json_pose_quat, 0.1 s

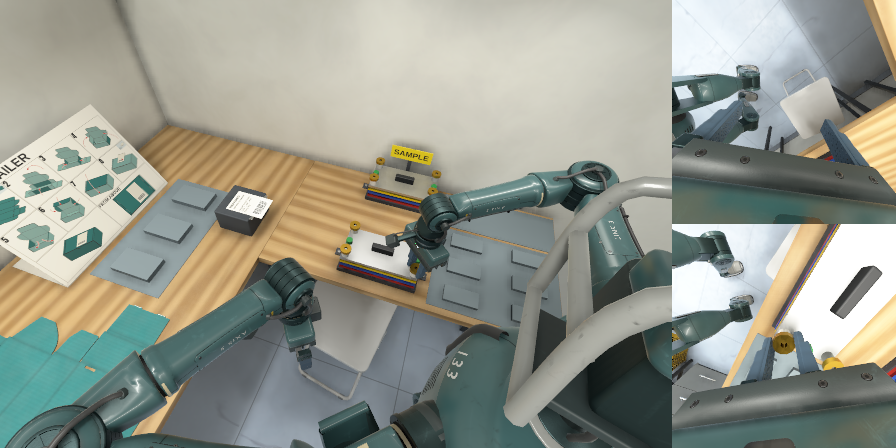R 389 -108 945, -1 0 -100, 100 3 -1, 28. L 320 221 998, 0 0 -100, 100 -10 0, 110. Base. Camera 66 263 1654, 58 -26 -77, -39 -92 2
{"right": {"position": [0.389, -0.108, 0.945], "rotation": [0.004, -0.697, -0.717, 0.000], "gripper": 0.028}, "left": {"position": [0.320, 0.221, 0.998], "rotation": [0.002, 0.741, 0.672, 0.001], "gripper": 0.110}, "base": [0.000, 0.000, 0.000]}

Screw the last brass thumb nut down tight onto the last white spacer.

{"right": {"rotation": [0.004, -0.540, -0.841, 0.001], "gripper": 0.043}}
